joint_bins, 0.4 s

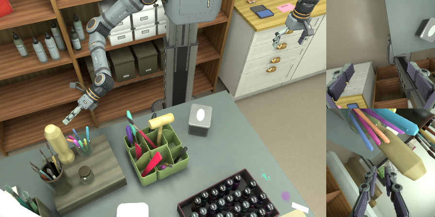R joints -8 56 97 -3 -72 -48, 478 -638 279, 34 -79 -51, 77 -8 64, 17. L joints -2 134 119 129 -69 22, 403 337 480, 0 0 -100, 0 -100 0, 106. Torso joints 862. Camera 1224 -353 1240, -60 11 -79, 18 98 0

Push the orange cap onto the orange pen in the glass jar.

139 140 117 171 123 163 41 128 128 128 128 128 128 255 128
